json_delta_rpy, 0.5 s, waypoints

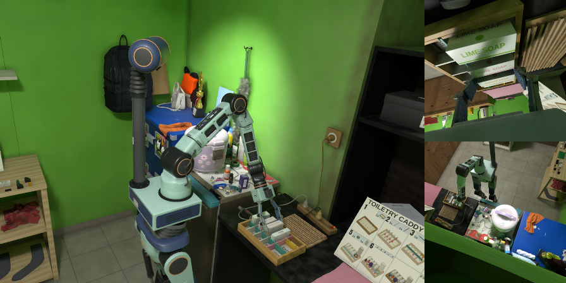R 450 -200 8, 0 -62 -79, 100 -1 0, 88. Base. Camera -542 -1033 920, 54 75 -38, 83 -55 8

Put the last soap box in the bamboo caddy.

{"arm": {"position": {"x": -0.3, "y": -0.4, "z": -6.9}, "rotation": {"roll": 0.3, "pitch": -0.2, "yaw": 0.4}, "grip": 0.72}, "base": {"forward": 0.0, "left": 0.1, "turn_left": 0.0}}
